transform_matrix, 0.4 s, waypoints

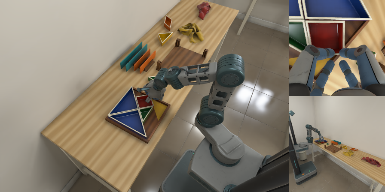R 551 -5 82, 33 -14 -93, 13 -97 19, 23, tips 0 -21 157, 22 0 158, 0 21 158, -22 0 158. Base. Camera 163 541 963, 38 -47 -80, -76 -65 2
matrix: 0.935 0.130 0.329 0.551 0.184 -0.973 -0.137 -0.005 0.303 0.189 -0.934 0.082; gripper: 0.023; thumb: 0.000 -0.021 0.157; index: 0.022 0.000 0.158; middle: 0.000 0.021 0.158; ring: -0.022 0.000 0.158
base: 0.000 0.000 0.000

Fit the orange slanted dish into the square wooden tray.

matrix: 0.935 0.133 0.328 0.550 0.186 -0.973 -0.138 -0.005 0.300 0.190 -0.935 0.132; gripper: 0.024; thumb: 0.000 -0.022 0.158; ring: -0.022 0.000 0.157
